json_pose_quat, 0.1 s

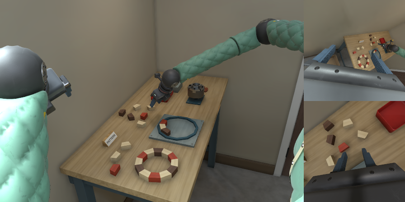R 821 -432 910, 53 -14 -84, -25 -97 0, 46. L 711 255 1271, 57 -49 -66, -39 -87 31, 110. Base. Camera 227 547 1539, 47 -75 -47, -86 -51 -5
{"right": {"position": [0.821, -0.432, 0.910], "rotation": [0.037, 0.951, -0.121, 0.282], "gripper": 0.046}, "left": {"position": [0.711, 0.255, 1.271], "rotation": [0.221, 0.902, -0.129, 0.347], "gripper": 0.110}, "base": [0.000, 0.000, 0.000]}

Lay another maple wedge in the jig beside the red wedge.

{"right": {"position": [0.833, -0.444, 0.910], "rotation": [0.010, 0.956, -0.038, 0.292]}}
